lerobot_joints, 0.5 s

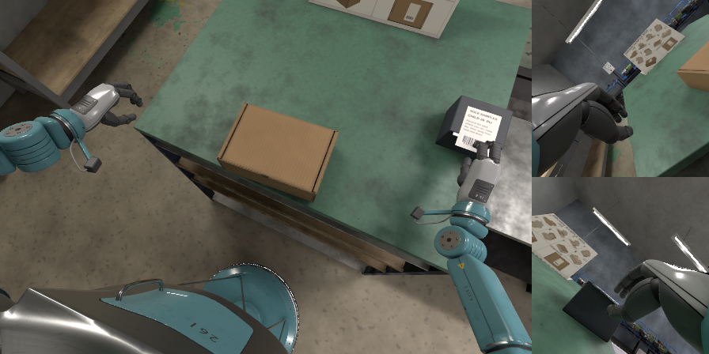R joints 40 53 -64 72 -77 -39 148, 634 -428 81, 84 -7 -54, 54 -5 84, 26, tips 15 26 125, 21 67 125, 4 67 126. L joints 20 86 -36 135 9 -45 76, 457 329 168, 42 0 -91, -90 9 -42, 18, tips 15 -30 124, 21 -63 125, 4 -63 125. Torso joints 360. Base. Camera 243 -131 707, 28 19 -94, 36 -93 -8
{"right_j1.pos": 40.1, "right_j2.pos": 53.4, "right_j3.pos": -64.0, "right_j4.pos": 71.6, "right_j5.pos": -77.2, "right_j6.pos": -38.7, "right_j7.pos": 148.4, "right_grip.pos": 27, "right_thumb_x.pos": 15.2, "right_thumb_y.pos": 26.4, "right_thumb_z.pos": 124.5, "right_index_x.pos": 20.9, "right_index_y.pos": 67.4, "right_index_z.pos": 125.0, "right_middle_x.pos": 4.2, "right_middle_y.pos": 67.2, "right_middle_z.pos": 125.6, "left_j1.pos": 19.6, "left_j2.pos": 86.1, "left_j3.pos": -36.2, "left_j4.pos": 135.1, "left_j5.pos": 9.4, "left_j6.pos": -44.9, "left_j7.pos": 76.5, "left_grip.pos": 19, "left_thumb_x.pos": 15.3, "left_thumb_y.pos": -30.1, "left_thumb_z.pos": 124.4, "left_index_x.pos": 21.0, "left_index_y.pos": -63.3, "left_index_z.pos": 125.4, "left_middle_x.pos": 4.1, "left_middle_y.pos": -63.3, "left_middle_z.pos": 125.0, "t1.pos": 359.9, "forward.pos": 0.0, "left.pos": 0.0, "turn_left.pos": 0.0}

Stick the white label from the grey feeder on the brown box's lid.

{"right_j1.pos": 43.0, "right_j2.pos": 49.8, "right_j3.pos": -64.5, "right_j4.pos": 64.9, "right_j5.pos": -81.4, "right_j6.pos": -37.0, "right_j7.pos": 152.6, "right_grip.pos": 27, "right_thumb_x.pos": 15.2, "right_thumb_y.pos": 26.1, "right_thumb_z.pos": 125.1, "right_index_x.pos": 20.9, "right_index_y.pos": 67.5, "right_index_z.pos": 125.0, "right_middle_x.pos": 4.2, "right_middle_y.pos": 67.4, "right_middle_z.pos": 126.1, "left_j1.pos": 19.6, "left_j2.pos": 86.1, "left_j3.pos": -36.2, "left_j4.pos": 135.1, "left_j5.pos": 9.4, "left_j6.pos": -44.8, "left_j7.pos": 76.5, "left_grip.pos": 18, "left_thumb_x.pos": 15.6, "left_thumb_y.pos": -30.9, "left_thumb_z.pos": 123.8, "left_index_x.pos": 21.0, "left_index_y.pos": -62.9, "left_index_z.pos": 125.5, "left_middle_x.pos": 4.1, "left_middle_y.pos": -63.4, "left_middle_z.pos": 125.0, "t1.pos": 359.9, "forward.pos": 0.1, "left.pos": 0.1, "turn_left.pos": 0.0}
